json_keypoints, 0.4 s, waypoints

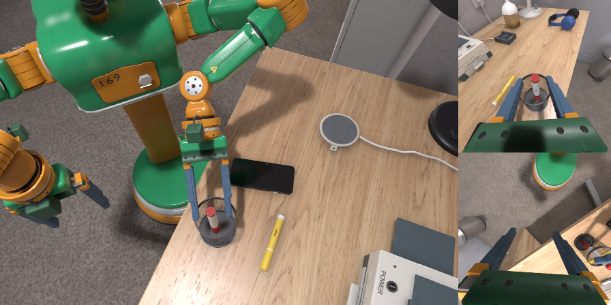R 371 -154 152, 0 0 -100, 0 100 0, 80. L 455 66 125, 79 -23 -57, -27 -96 0, 49. Camera 625 46 672, -44 16 -88, 38 92 -3
{"right": {"points": [371.0, -154.2, 272.0, 370.6, -204.3, 152.0, 370.7, -104.3, 151.9]}, "left": {"points": [360.0, 93.5, 193.1, 445.3, 33.1, 124.8, 464.4, 99.9, 124.9]}}

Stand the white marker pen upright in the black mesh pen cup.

{"right": {"points": [370.8, -154.1, 271.9, 370.6, -204.2, 152.0, 370.6, -104.2, 151.9]}, "left": {"points": [323.1, 103.7, 237.1, 408.5, 43.2, 168.8, 427.6, 110.0, 168.9]}}
